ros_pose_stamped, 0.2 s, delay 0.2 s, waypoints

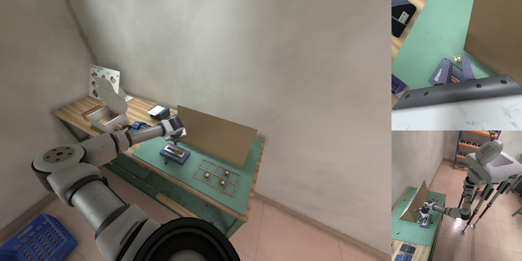R 811 29 904, 49 8 -87, 16 -99 0, 23. Base. Head -9 43. Camera 252 -12 1479, 72 -11 -68, -15 -99 0
pose: {position: {x: 0.8108, y: 0.0292, z: 0.9040}, orientation: {x: -0.963, y: -0.077, z: -0.256, w: 0.022}}
gripper: {position: 0.0232}
base: {forward: 0.0000, left: 0.0000, turn_left: 0.000}
head: {pan: -0.150, tilt: 0.749}

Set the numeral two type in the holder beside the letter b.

pose: {position: {x: 0.8108, y: 0.0292, z: 0.8990}, orientation: {x: -0.963, y: -0.079, z: -0.257, w: 0.022}}
base: {forward: -0.0004, left: -0.0010, turn_left: 0.000}
